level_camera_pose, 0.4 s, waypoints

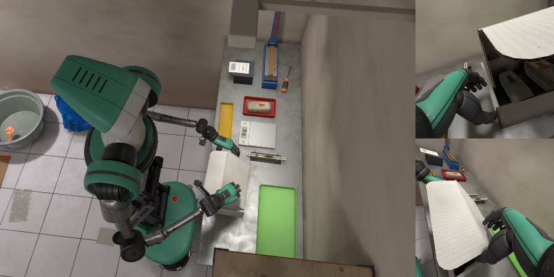R 73 1513 567, -1 96 27, 82 -14 55, 63, tips 14 7 124, 21 85 125, 4 85 125, -12 86 122, -28 88 109. L 95 1627 783, 15 89 -43, -97 21 11, 62, tips 15 -8 124, 21 -85 126, 4 -85 125, -13 -85 121, -28 -88 109. Base. Camera 1687, 0 87 49, 100 0 0
R518878392499596527582486555063t500500500i500500500m500500500r500500500l500500500 L524907446515589457403521511062t500500500i500500500m500500500r500500500l500500500 B500500500

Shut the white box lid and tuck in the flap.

R523878388497596527577485562059t501504500 L523907442517589458402520503063t505501500i502501499
